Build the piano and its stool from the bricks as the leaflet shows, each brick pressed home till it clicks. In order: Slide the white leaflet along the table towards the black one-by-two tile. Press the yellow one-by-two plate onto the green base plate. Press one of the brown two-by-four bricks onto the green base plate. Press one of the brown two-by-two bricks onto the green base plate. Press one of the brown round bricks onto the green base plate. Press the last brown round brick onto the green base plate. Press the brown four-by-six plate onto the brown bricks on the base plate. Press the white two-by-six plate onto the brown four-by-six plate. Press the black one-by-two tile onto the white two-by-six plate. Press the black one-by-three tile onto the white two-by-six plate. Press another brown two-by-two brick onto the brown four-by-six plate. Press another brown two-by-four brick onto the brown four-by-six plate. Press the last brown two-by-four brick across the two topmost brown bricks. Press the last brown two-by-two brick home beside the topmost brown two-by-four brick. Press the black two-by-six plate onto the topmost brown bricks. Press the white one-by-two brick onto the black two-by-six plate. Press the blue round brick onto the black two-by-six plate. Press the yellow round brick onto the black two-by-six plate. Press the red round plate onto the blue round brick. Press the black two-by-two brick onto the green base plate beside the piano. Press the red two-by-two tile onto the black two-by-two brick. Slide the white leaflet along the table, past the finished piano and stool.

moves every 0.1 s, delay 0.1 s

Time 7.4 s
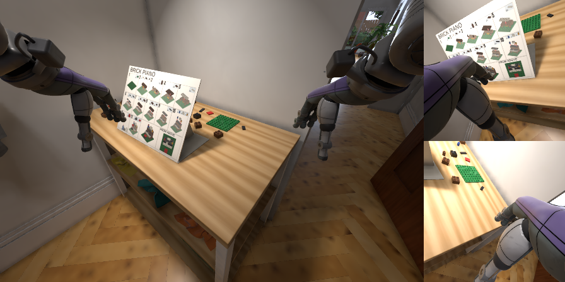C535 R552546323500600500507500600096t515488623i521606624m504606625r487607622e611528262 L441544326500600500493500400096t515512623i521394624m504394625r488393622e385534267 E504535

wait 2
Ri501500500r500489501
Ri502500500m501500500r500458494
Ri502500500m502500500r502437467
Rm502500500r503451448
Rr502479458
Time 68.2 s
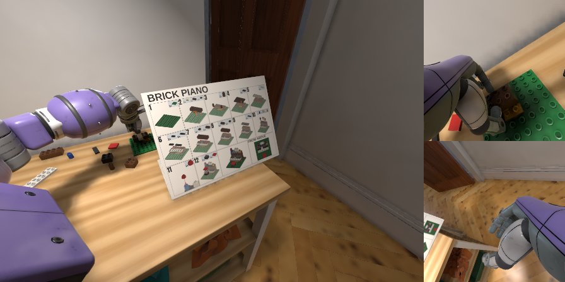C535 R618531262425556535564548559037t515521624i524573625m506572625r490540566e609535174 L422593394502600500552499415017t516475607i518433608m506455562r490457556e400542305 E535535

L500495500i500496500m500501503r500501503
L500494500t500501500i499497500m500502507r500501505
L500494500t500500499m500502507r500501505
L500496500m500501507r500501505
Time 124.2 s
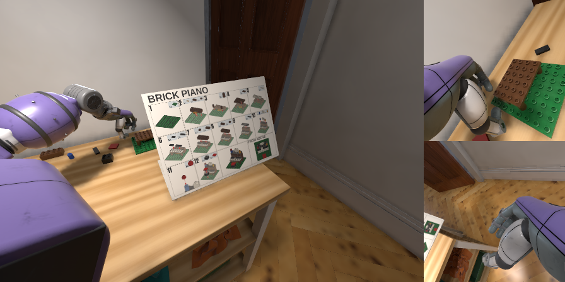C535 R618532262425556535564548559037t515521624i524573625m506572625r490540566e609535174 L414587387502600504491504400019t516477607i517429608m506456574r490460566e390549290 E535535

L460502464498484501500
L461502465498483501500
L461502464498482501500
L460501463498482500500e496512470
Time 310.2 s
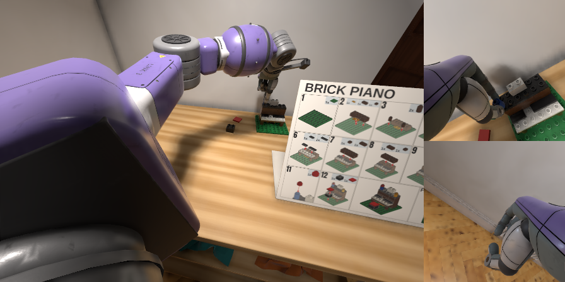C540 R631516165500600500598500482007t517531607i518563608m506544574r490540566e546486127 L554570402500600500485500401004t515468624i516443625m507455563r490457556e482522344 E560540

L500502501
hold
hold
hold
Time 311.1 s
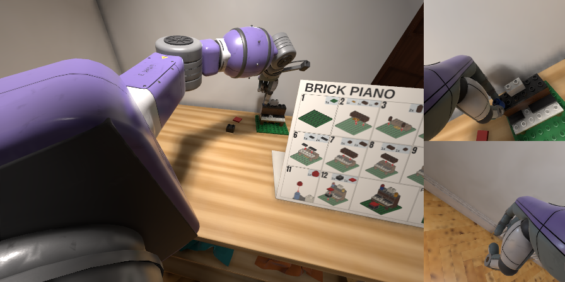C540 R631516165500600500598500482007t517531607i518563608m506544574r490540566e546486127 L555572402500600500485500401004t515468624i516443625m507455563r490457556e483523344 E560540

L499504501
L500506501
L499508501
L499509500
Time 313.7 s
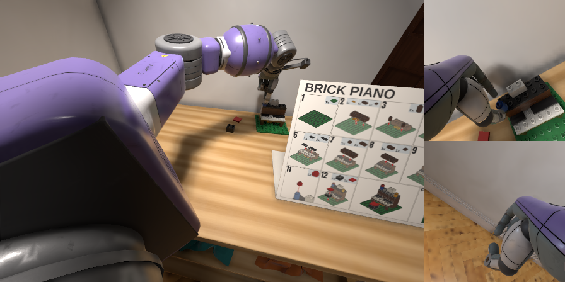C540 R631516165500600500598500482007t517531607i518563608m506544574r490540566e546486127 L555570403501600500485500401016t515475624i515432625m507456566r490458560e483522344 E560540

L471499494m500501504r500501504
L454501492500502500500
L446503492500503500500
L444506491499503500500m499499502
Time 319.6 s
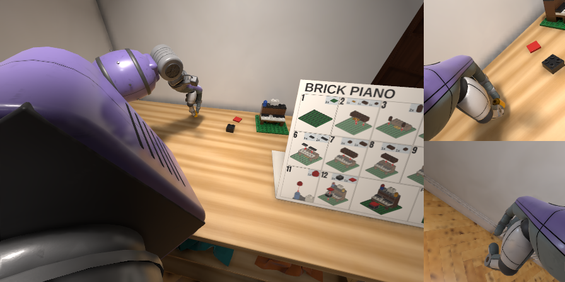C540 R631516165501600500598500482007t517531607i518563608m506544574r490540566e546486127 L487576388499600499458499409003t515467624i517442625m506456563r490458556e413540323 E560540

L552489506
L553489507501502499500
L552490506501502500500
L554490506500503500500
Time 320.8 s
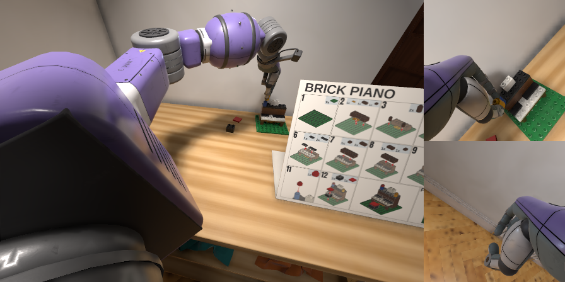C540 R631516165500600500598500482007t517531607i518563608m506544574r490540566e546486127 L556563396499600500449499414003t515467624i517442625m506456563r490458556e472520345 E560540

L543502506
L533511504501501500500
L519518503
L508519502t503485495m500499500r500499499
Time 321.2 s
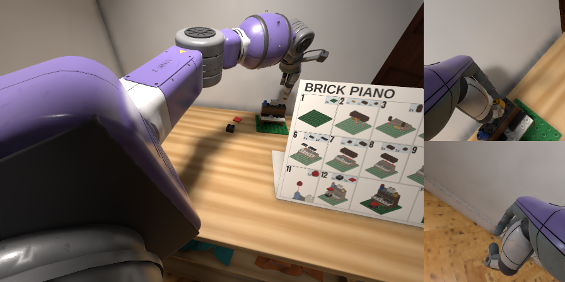C540 R631516165500600500598500482007t517531607i518563608m506544574r490540566e546486127 L573565398499600500448499415003t515467624i517442625m506456563r490458556e494519341 E560540

L501514501
L499507501500500499500
hold
L500500500
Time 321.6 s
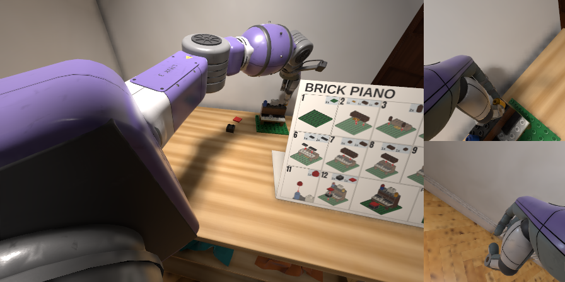C540 R631516165500600500598500482007t517531607i518563608m506544574r490540566e546486127 L574570399500600500448500415003t516467624i517442625m506455563r490457555e496522340 E560540

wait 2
L500500500
hold
L500502500
L500503500
L500503501
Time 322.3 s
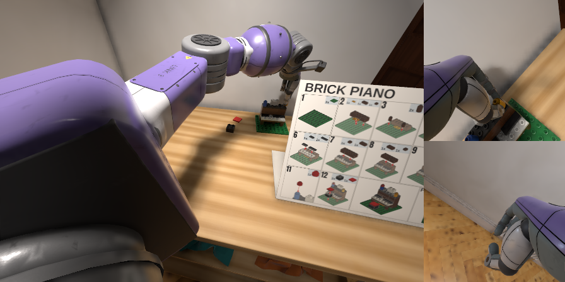C540 R631516165500600500598500482007t517531607i518563608m506544574r490540566e546486127 L574571399500600500448500415003t516467624i517442625m506455563r490457555e496522340 E560540

L500502501
hold
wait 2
L500501500
L500502501
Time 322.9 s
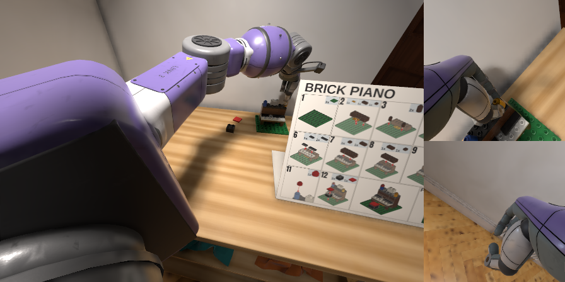C540 R631516165500600500598500482007t517531607i518563608m506544574r490540566e546486127 L574571399500600500448500415003t516467624i517442625m506455563r490457555e496522340 E560540

L500502502
L500502502
L500503501
L500504500
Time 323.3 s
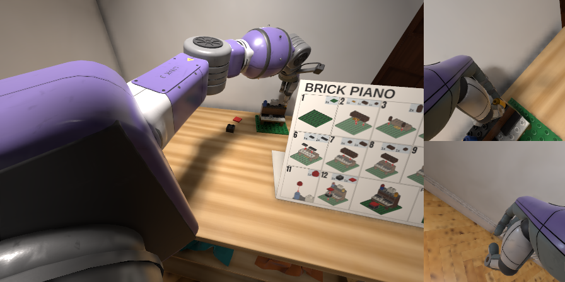C540 R631516165500600500598500482007t517531607i518563608m506544574r490540566e546486127 L574572400500600500448500415003t516467624i517442625m506455563r490457555e497523340 E560540

L500505500
L500507500
L500507500
L500508500t504484495i501514495
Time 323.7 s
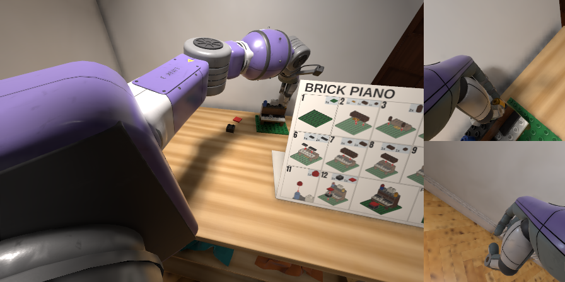C540 R631516165500600500598500482007t517531607i518563608m506544574r490540566e546486127 L575573400500600500448500415004t516468624i517443625m506455563r490457555e497524340 E560540

L500510501
L499512501
L499512501
hold
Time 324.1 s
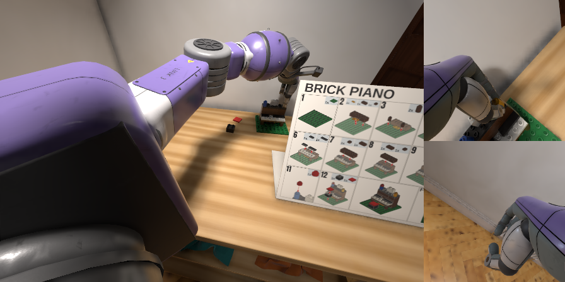C540 R631516165501600500598500482007t517531607i518563608m506544574r490540566e546486127 L575574400501600501448501415004t517468624i516443625m506455563r490457555e497524341 E560540

L501502501500500500500t500485496i503515495
L500502501500500501500
hold
hold
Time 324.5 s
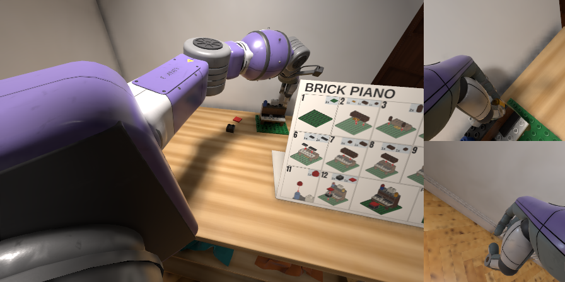C540 R631516165500600500598500482007t517531607i518563608m506544574r490540566e546486127 L575573400501600501448501415004t517469624i517444625m506455563r490457555e496524340 E560540

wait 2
L499502500t500485495i501513495
L500501500t500493498i500506498
L500500501t500501500i501500500
Lt500501500i500499500
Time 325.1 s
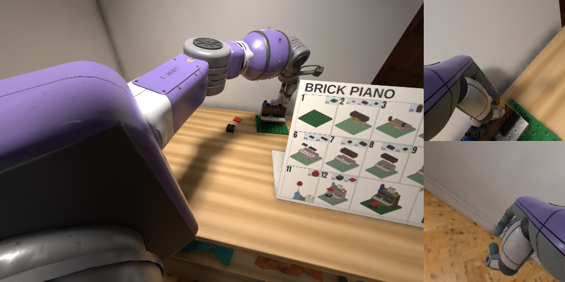C540 R631516165500600500598500482007t517531607i518563608m506544574r490540566e546486127 L575573400501600501448501415005t516469624i517443625m506455563r490457555e497523340 E560540

L500498500t500501500i500498500
L500494500t500502500i500498500
L500485500t500503500i500496500
L500479500t500503500i500497500
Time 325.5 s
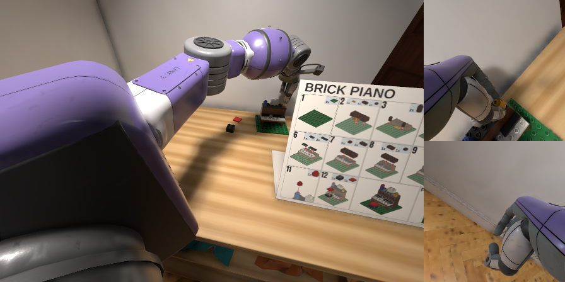C540 R631516165500600500598500482007t517531607i518563608m506544574r490540566e546486127 L575572400500600501448501415008t517471625i517441626m506455563r490457555e497523340 E560540

L500485500t499500500i499496500m500501504r500502504
Lt499498500m500501506r500503506
Li498498500m500500506r500503507
Lm500502505r500501506
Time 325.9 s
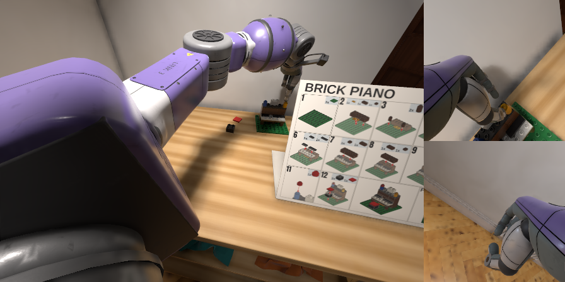C540 R631516165500600500598500482007t517531607i518563608m506544574r490540566e546486127 L575566400501600501448501415011t516473625i517436626m506456566r490459559e497520340 E560540

Li499499500m500500502r500500504
Lt499504501i499494501m500499502
Lt499516502i499481502m500499501
Lt499530501i499468500m500500502r500500501
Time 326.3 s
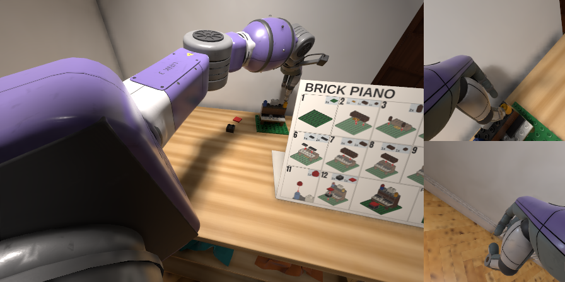C540 R631516165500600500598500482007t517531607i518563608m506544574r490540566e546486127 L575566400501600501448501415012t515472625i515434626m507456571r490460565e497520340 E560540

Lt500534498i500468497m500500502
Lt500525496i501479496m500500503
hold
hold
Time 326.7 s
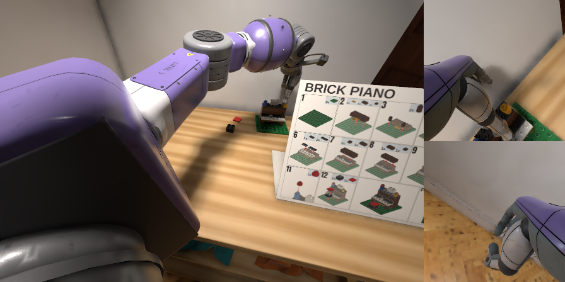C540 R631516165500600500598500482007t517531607i518563608m506544574r490540566e546486127 L575566400500600501448501415066t515508624i514397625m507456573r490460566e497520340 E560540

hold
L486500497500495500500t500497501i500503501
L471499494501489500500t501492502i500508502
L457495493501484500500t501489501i500511501
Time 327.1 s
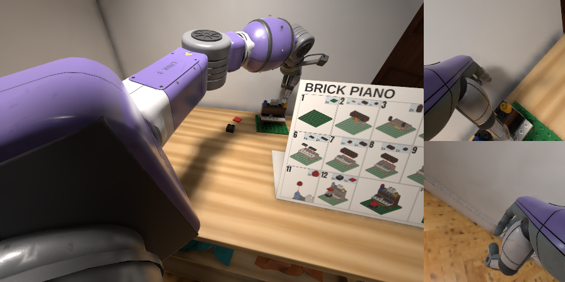C540 R631516165500600500598500482007t517531607i518563608m506544574r490540566e546486127 L573566399500600501450501413071t514512623i515395624m507456575r490460566e494520341 E560540

L449494493500482499500t500488500i500512499
L445496493500481499500t500491497i500511493
L443500492500480499500t500491492i500512486e452505504
L443504491499481499500t501488485i501512485e453510501
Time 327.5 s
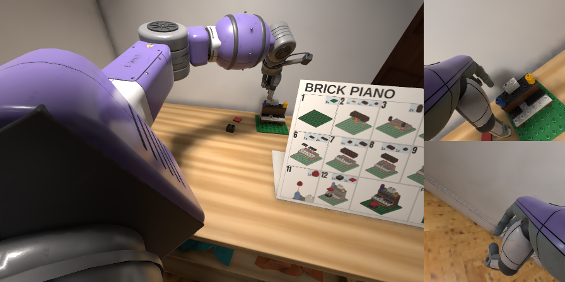C540 R631516165500600500598500482007t517531607i518563608m506544574r490540566e546486127 L552564397502600503474503404048t515497624i515412623m507456575r490460566e473517345 E560540

L443506491499481499500t500490485i501510489e455510498
L443509490499482499500t501489490i502510496e457513496
L445511489498483499500t501489496i501509499
L444513489498483499500t501490499i501512500
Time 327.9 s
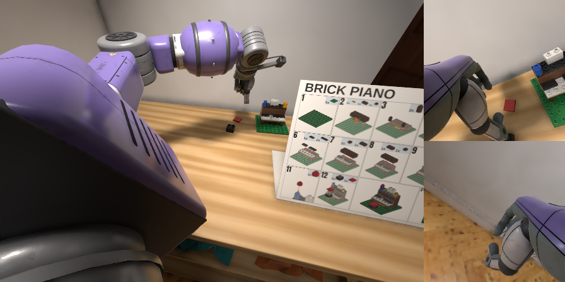C540 R631516165500600500598500482007t517531607i518563608m506544574r490540566e546486127 L528567393504600504502503400027t516483608i516427608m507456575r490460566e453522344 E560540

L446513489499483499500t501491500i501505500
L445513488499483499500i501505500
L445512488499484499500t500495500
L444512488499484499500t499504499i500503499m500500499
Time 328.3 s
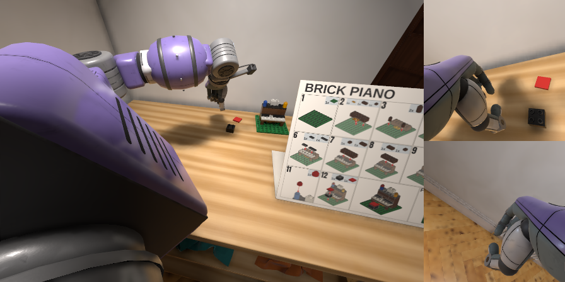C540 R631516165500600500598500482007t517531607i518563608m506544574r490540566e546486127 L504572387506600503527502404010t517472607i518436608m507456575r490460566e435530339 E560540

L446512488499485499500t500501498i501505498m500500498r500500498
L445512488498484499500t501498500i499500500m499500500r500500501e466518474
L446510488499484498500i500499501m500500501r500500501e469514472
L446508487499484498500t500498500
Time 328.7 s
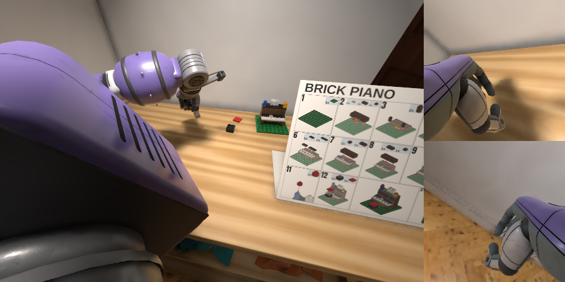C540 R631516165500600500598500482007t517531607i518563608m506544574r490540566e546486127 L479577382508600504549500413008t517471606i518440607m506456573r490460565e419539328 E560540

L446507487499483499500t500498499i501503499m500500499r500500499
L446507487499483499500t500499500i499500500m500501500r500500499
L446507486499483499500r500499500e478509467
L445505486499482499500m500500501r500500501e477495467
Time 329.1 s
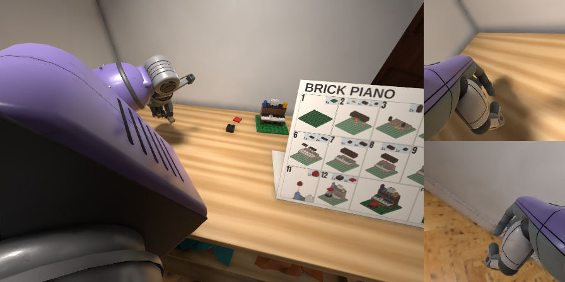C540 R631516165500600500598500482007t517531607i518563608m506544574r490540566e546486127 L456581376510599505570497428004t518468606i518440607m506456574r490460565e407546314 E560540

L445504486499481499500i500499500e478487467
L446502485499480500500e482487470
L446502485498479500500e484485473
L445502484498478500500e489489475
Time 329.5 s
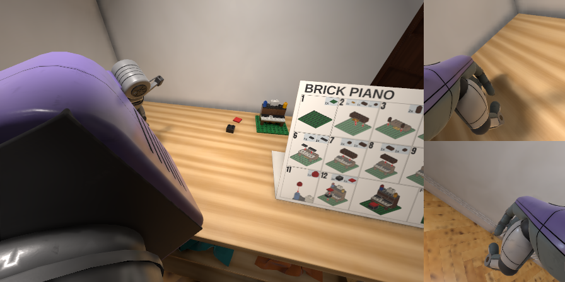C540 R631516165501600500598499482007t517531607i518563608m506544574r490540566e546486127 L432583370510599507587495451005t518468607i518439608m506456575r490460566e398543300 E560540

L446501484498478500500e492495478
L447501482497476501500e494498482
L449502482497475502500e495491486
L449505481497474502500e496488489
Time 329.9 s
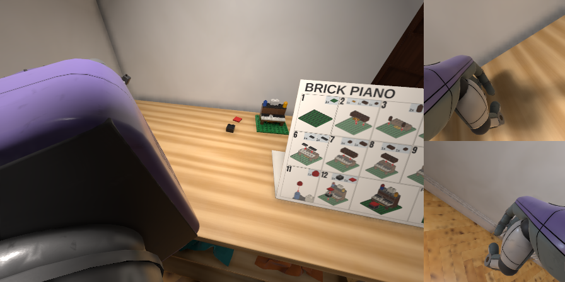C540 R631516165501600500598500482007t517531607i518563608m506544574r490540566e546486127 L408583363508600506598493483005t518468607i518438608m506456575r490460566e393540289 E560540

L451506482496474502500e497491492
L457508484496476503500
L465511486497480503500
L474513490497484503500
